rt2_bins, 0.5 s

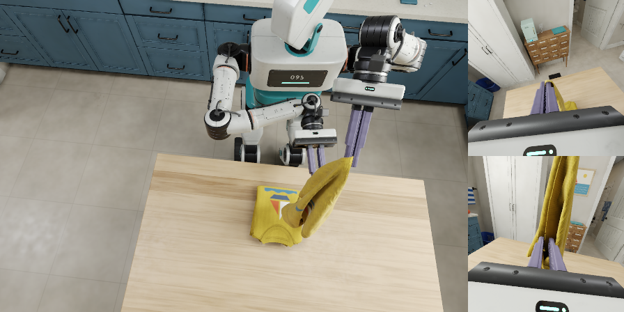R 546 36 302, 99 5 -14, 5 -100 -1, 14. L 580 32 563, 79 -11 -61, -19 -98 -7, 2. Base. Camera 831 -217 1155, -40 0 -92, -1 100 0

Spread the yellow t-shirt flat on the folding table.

0 133 129 121 126 130 128 241 128 128 128 128 128 128 255 128 128 128
